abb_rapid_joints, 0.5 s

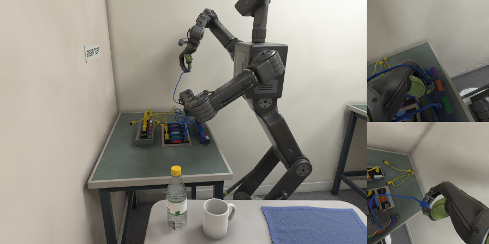R joints 142 37 -120 128 103 -99 124, 349 -214 337, -16 -7 -98, 63 -78 -4, 12, tips 15 33 124, 23 60 125, 6 60 125, -10 43 56, -22 42 51. L joints 60 16 -90 99 83 -46 -4, 296 -125 63, -33 -10 -94, -11 99 -7, 0, tips 15 -35 124, 16 -53 126, 6 -45 63, -10 -43 56, -22 -41 51. Torso joints 457. Base. Camera 427 1213 553, -4 -94 -35, -100 4 -1
T_ROB_R: MoveAbsJ [142.0,36.7,-119.8,128.5,103.2,-99.5,124.4], vmax, fine, tool0;
T_ROB_R: g_MoveTo 12.2;
T_ROB_R: Set_thumb [15.0,33.2,124.1];
T_ROB_R: Set_index [23.3,60.4,124.7];
T_ROB_R: Set_middle [6.0,60.5,124.7];
T_ROB_R: Set_ring [-10.4,43.1,55.7];
T_ROB_R: Set_little [-22.3,42.0,50.9];
T_ROB_L: MoveAbsJ [60.3,16.1,-89.6,98.6,83.2,-46.3,-4.0], vmax, fine, tool0;
T_ROB_L: g_MoveTo 0.0;
T_ROB_L: Set_thumb [15.1,-34.6,124.3];
T_ROB_L: Set_index [16.3,-53.4,125.7];
T_ROB_L: Set_middle [6.1,-45.0,62.6];
T_ROB_L: Set_ring [-10.4,-43.0,56.2];
T_ROB_L: Set_little [-22.1,-41.5,50.8];
Set_torso [456.7];
Set_base [0.0,0.0,0.0];

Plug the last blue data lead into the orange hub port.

T_ROB_R: MoveAbsJ [142.0,36.7,-119.9,128.4,103.2,-99.5,124.3], vmax, fine, tool0;
T_ROB_R: g_MoveTo 0.0;
T_ROB_R: Set_thumb [16.0,46.6,120.0];
T_ROB_R: Set_index [22.2,53.0,122.1];
T_ROB_R: Set_middle [6.0,54.1,121.9];
T_ROB_R: Set_ring [-10.6,43.3,55.6];
T_ROB_R: Set_little [-21.9,42.0,51.0];
T_ROB_L: MoveAbsJ [59.6,15.6,-89.9,97.3,83.4,-46.2,-4.9], vmax, fine, tool0;
T_ROB_L: g_MoveTo 0.5;
T_ROB_L: Set_thumb [16.2,-46.5,121.1];
T_ROB_L: Set_index [18.2,-41.0,120.9];
T_ROB_L: Set_middle [6.1,-44.4,63.3];
T_ROB_L: Set_ring [-10.5,-43.3,56.1];
T_ROB_L: Set_little [-21.5,-41.0,51.1];
